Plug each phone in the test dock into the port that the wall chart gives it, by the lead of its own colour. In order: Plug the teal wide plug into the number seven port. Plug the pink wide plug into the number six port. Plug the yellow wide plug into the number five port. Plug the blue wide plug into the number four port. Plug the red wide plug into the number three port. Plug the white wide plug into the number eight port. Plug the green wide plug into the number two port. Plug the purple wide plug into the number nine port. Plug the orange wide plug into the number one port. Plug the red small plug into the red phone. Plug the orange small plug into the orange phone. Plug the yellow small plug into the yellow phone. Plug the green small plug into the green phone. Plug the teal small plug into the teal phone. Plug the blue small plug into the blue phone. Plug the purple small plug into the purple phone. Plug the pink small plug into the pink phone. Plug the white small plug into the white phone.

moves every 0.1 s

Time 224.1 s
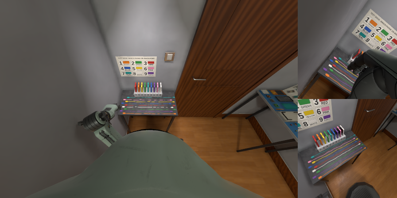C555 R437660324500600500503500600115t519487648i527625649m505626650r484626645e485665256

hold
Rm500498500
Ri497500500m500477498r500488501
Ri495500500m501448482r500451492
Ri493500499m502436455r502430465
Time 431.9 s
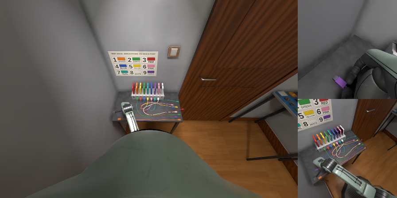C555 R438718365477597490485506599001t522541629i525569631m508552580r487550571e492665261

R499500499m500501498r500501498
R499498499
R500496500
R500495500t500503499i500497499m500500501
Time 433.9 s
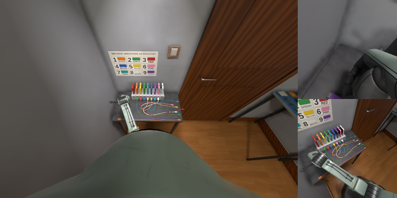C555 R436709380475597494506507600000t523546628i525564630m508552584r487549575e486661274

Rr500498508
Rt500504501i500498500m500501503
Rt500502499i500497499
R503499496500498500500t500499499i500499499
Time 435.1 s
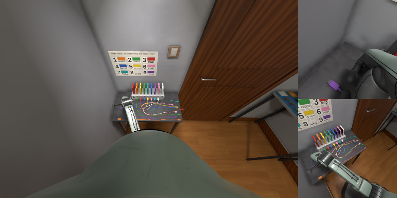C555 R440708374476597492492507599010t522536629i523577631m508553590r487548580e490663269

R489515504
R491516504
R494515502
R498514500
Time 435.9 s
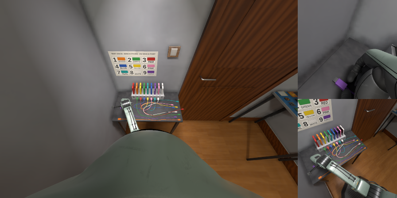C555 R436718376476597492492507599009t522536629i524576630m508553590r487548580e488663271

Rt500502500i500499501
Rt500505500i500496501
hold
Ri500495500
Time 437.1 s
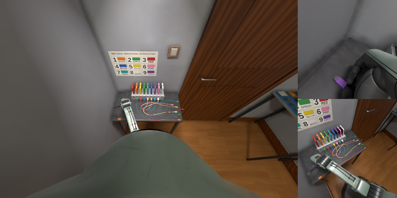C555 R436718376476597492492506599001t522541629i525569630m508553586r487548576e488663271

Rm500500496r500500497
Rm500500496r500500497
Ri500496498m500500496r500501497
Rt500506498i500495498m500500496r500501497
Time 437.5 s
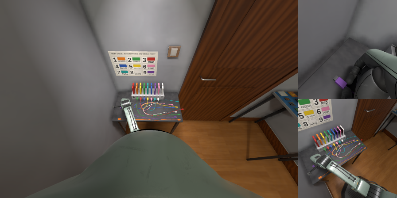C555 R436718376476597492492506599001t522540629i524569631m508553580r487549572e488663271

R500500499t501508497i501494497r500501497
R500497499i501493497m500501497r500501497
R500494500t501507497i501494497
R500492500t501505498i501496498m500501498r500501498
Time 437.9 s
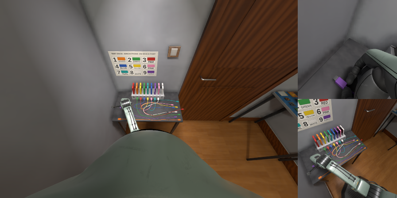C555 R436716376476597492492507599001t522541629i524569631m508554577r487550569e488663271

R500491500t501504498m500500501r500501500
R500491500t500504498r500500501
R500494500m500499502r500500502
hold
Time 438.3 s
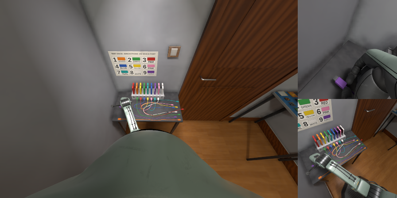C555 R436713375476597492492507599001t522541629i525569631m508553578r487551570e488663271

hold
hold
R505496501500504500500
R510491501500509500500
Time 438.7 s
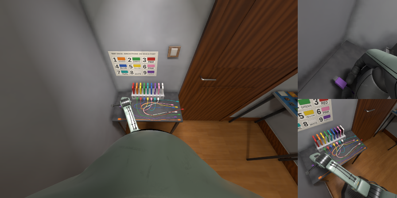C555 R438712376476597493497507600001t522541629i525569631m508553579r486551570e488663271

R514488501500512500500
R515487502500514500500t501504498m500500501
R515487502500515500500t501505498i501495498
R514488502500514500500t501506497m500501499r500500499
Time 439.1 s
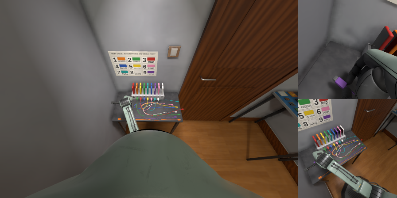C555 R444706377474597498518507598001t522541629i525569631m508553579r486551570e489663268

R513489502500512499500i501494497m500501498r500500498
R511490502500510499500t501507496m500501497r500501498
R506494501500506500500t501508496i501493496
Rt501506497i501495497
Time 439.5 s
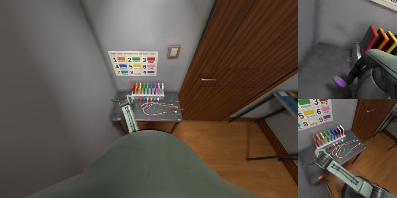C555 R448703377474597501530507595002t522541629i524569631m508554576r486552568e489663268

Rt501504498i501496498
R500500500500500499500m500499502r500499501
Rr500499502
Rt500504498m500499503
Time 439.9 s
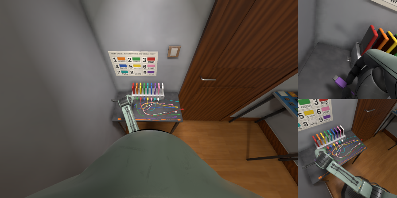C555 R448703377475597501530506595001t523541629i525569631m508553578r487551569e489663268

R502498500
R509489500
R518479500
R530475500500503500500
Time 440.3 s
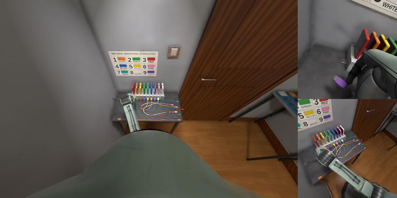C555 R454696377475597502531506595001t522541629i525569631m508553579r486551570e490664268

R539477499500507500500r500500501
R545485499500512500500t501505498m500500499
R548493500500515500500t501506497i501495497m500501498r500500499
R548498500500517500500i501494497r500501498
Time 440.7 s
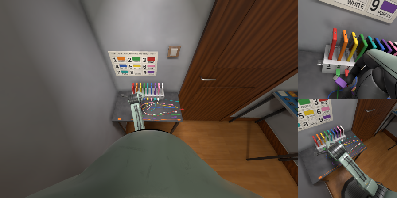C555 R474691377475597507548506587001t522541629i525569631m508553578r486551570e494664266

R548501500500518500500t501507497i501493497m500501498
R547502500500518500500t501508496i501493496r500501498
R547502500500517499500
R547502500500517499500m500500499
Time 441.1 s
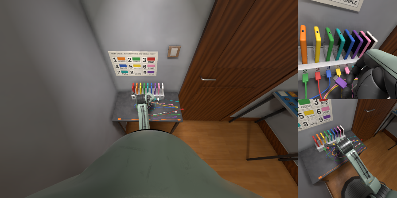C555 R495691377477596514569506572002t522541629i524569631m508554577r486552568e497665264

R547502500501518499500
R548502500501518499500
R547503501500518499500
R545506502500517499500
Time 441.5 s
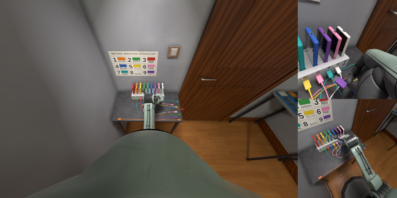C555 R516692377482596520586506550002t522541629i524569631m508554576r486552567e499665265

R542511504500517499500
R534518506501515499500
R526524508501512499500
R519528509500510500500
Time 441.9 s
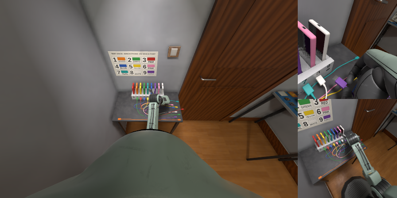C555 R530701380486596524595506532002t522541629i524569631m508554576r486552567e501664269

R514528511500509499500
R509522512501506499500
R505514513501503499500
R502507514
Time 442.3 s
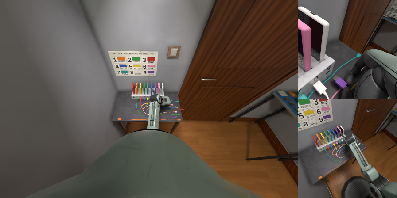C555 R534710385489596525597505524002t522541629i524569631m508554576r486552567e502662274

R500502513
R500500508500500500500
Rt501506497i501495497
Rt501504498i501496498m500500501r500499501
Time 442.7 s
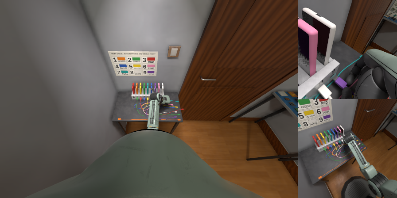C555 R534710388489596525597505524002t522541629i524569631m508554576r486552567e503661277

Rm500499502r500499502
R500500501m500499503
R500500504t500504498r500499502
R500499506
